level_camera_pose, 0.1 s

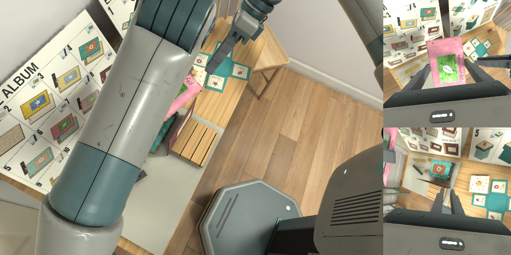R 123 514 426, -38 89 -26, 28 37 89, 20. L -11 423 311, -7 92 37, 71 -22 67, 109. Base. Camera 732, 12 90 42, 99 -13 0
R531628357462589474528537589020 L497606328493592537571478567109 B500500500

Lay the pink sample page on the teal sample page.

R534630357465593490533522592020 L494613328495594535582484554107
